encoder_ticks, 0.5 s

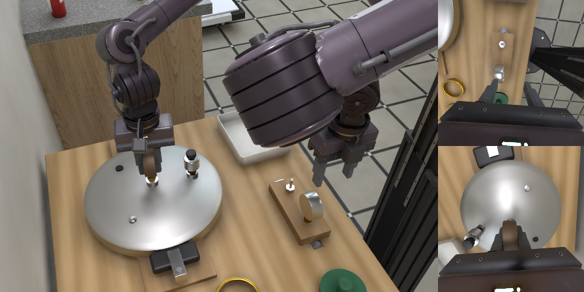R joints 58 -2 -74 39 -72 -32 25, 532 3 116, 0 0 -100, 99 11 0, 23. L joints 73 18 -128 128 -63 -39 121, 173 89 152, 0 0 -100, -97 -26 0, 56. Torso joints 946. Base. Camera 437 628 779, -6 -71 -70, -100 8 0
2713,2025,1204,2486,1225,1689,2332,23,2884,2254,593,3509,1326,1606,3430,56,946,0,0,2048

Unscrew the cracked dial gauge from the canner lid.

2769,2029,1050,2513,1248,1832,1744,0,2884,2253,593,3509,1325,1606,3431,56,945,0,0,2048
